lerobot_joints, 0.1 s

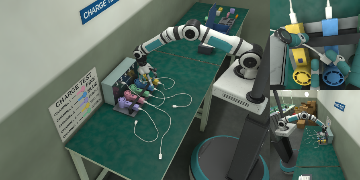R joints -17 65 62 -5 65 -19, 671 167 79, -17 -14 -98, 76 61 -22, 48, tips 0 -33 147, 113 -37 129, 19 23 145, -19 27 147, -113 -36 129. Torso joints 759. Base. Camera -248 1257 1218, 53 -54 -65, -75 -65 -7
{"j1.pos": -17.0, "j2.pos": 65.1, "j3.pos": 62.0, "j4.pos": -5.0, "j5.pos": 64.7, "j6.pos": -18.9, "grip.pos": 30, "thumb_x.pos": 0.0, "thumb_y.pos": -32.7, "thumb_z.pos": 146.7, "index_x.pos": 112.7, "index_y.pos": -36.7, "index_z.pos": 129.2, "middle_x.pos": 19.4, "middle_y.pos": 23.2, "middle_z.pos": 145.3, "ring_x.pos": -19.5, "ring_y.pos": 26.8, "ring_z.pos": 146.5, "little_x.pos": -113.1, "little_y.pos": -36.5, "little_z.pos": 129.0, "t1.pos": 758.7, "forward.pos": 0.0, "left.pos": 0.0, "turn_left.pos": 0.0}

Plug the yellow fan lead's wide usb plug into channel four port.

{"j1.pos": -17.3, "j2.pos": 66.6, "j3.pos": 59.5, "j4.pos": -6.4, "j5.pos": 66.4, "j6.pos": -21.4, "grip.pos": 25, "thumb_x.pos": 0.0, "thumb_y.pos": -28.6, "thumb_z.pos": 145.6, "index_x.pos": 111.2, "index_y.pos": -35.7, "index_z.pos": 131.2, "middle_x.pos": 16.6, "middle_y.pos": 23.2, "middle_z.pos": 144.9, "ring_x.pos": -16.8, "ring_y.pos": 23.1, "ring_z.pos": 145.1, "little_x.pos": -111.2, "little_y.pos": -36.0, "little_z.pos": 131.0, "t1.pos": 758.6, "forward.pos": 0.0, "left.pos": 0.0, "turn_left.pos": 0.0}
